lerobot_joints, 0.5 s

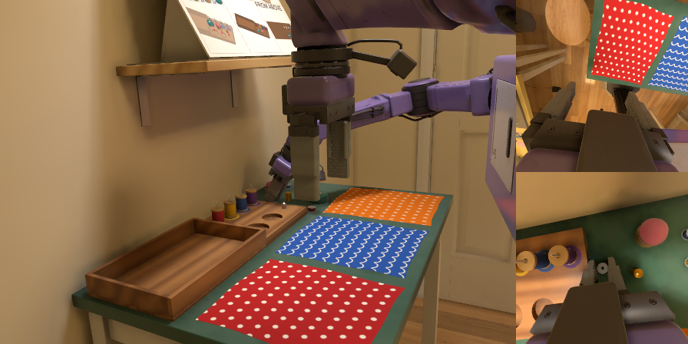R joints 83 57 86 101 -100 -76 83, 611 -284 27, 50 -8 -86, -16 -99 0, 23. L joints 157 66 49 128 -20 -115 82, 360 250 232, 0 0 -100, -17 -99 0, 94. Torso joints 648. Base. Camera 252 758 373, 34 -91 -24, -94 -34 -5
{"right_j1.pos": 83.4, "right_j2.pos": 57.5, "right_j3.pos": 86.0, "right_j4.pos": 100.9, "right_j5.pos": -100.3, "right_j6.pos": -76.3, "right_j7.pos": 82.5, "right_grip.pos": 24, "left_j1.pos": 156.7, "left_j2.pos": 66.2, "left_j3.pos": 49.1, "left_j4.pos": 128.0, "left_j5.pos": -20.2, "left_j6.pos": -115.3, "left_j7.pos": 82.5, "left_grip.pos": 100, "t1.pos": 648.0, "forward.pos": 0.0, "left.pos": 0.0, "turn_left.pos": 0.0}

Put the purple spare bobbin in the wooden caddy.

{"right_j1.pos": 82.8, "right_j2.pos": 57.0, "right_j3.pos": 85.4, "right_j4.pos": 100.2, "right_j5.pos": -101.5, "right_j6.pos": -75.1, "right_j7.pos": 82.6, "right_grip.pos": 24, "left_j1.pos": 156.7, "left_j2.pos": 66.2, "left_j3.pos": 49.1, "left_j4.pos": 128.1, "left_j5.pos": -20.2, "left_j6.pos": -115.3, "left_j7.pos": 82.5, "left_grip.pos": 100, "t1.pos": 648.0, "forward.pos": -0.2, "left.pos": 0.0, "turn_left.pos": 0.0}
